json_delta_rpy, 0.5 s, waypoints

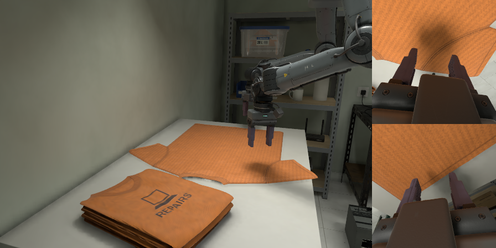R 308 -298 99, 0 -1 -100, 89 -46 1, 54. L 212 184 106, 1 1 -100, -86 -51 -1, 60. Base. Camera 132 1257 459, 31 -91 -26, -94 -33 1

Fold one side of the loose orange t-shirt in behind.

{"right": {"position": {"x": -70.6, "y": -12.9, "z": -13.6}, "rotation": {"roll": 0.4, "pitch": 0.4, "yaw": 12.7}, "grip": 0.53}, "left": {"position": {"x": -74.3, "y": -7.6, "z": -17.0}, "rotation": {"roll": -0.2, "pitch": 0.5, "yaw": -14.4}, "grip": 0.59}}
